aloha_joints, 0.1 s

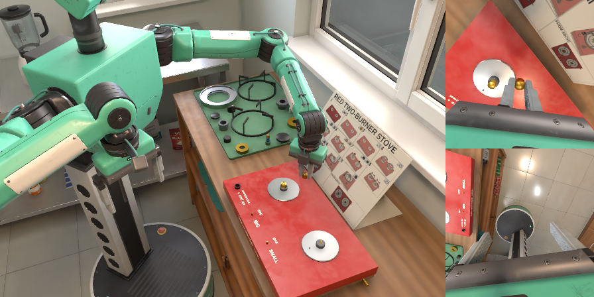R joints 117 65 -88 123 -65 106 -101, 422 -300 483, 0 0 -100, -30 -95 0, 110. L joints 80 42 -96 91 82 -77 137, 623 238 143, 0 0 -100, 100 -6 0, 18. Torso joints 757. Base. Camera 876 -676 1055, -40 65 -65, 87 49 -6
[1.390, 0.735, -1.680, 1.594, 1.425, -1.343, 2.396, 0.16, 2.049, 1.138, -1.531, 2.153, -1.127, 1.844, -1.754, 1.00, 0.757, 0.000, 0.000, 0.000]

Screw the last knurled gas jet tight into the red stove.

[1.404, 0.619, -1.672, 1.493, 1.443, -1.355, 2.521, 0.00, 2.051, 1.137, -1.530, 2.151, -1.125, 1.846, -1.754, 1.00, 0.756, 0.000, 0.000, 0.000]
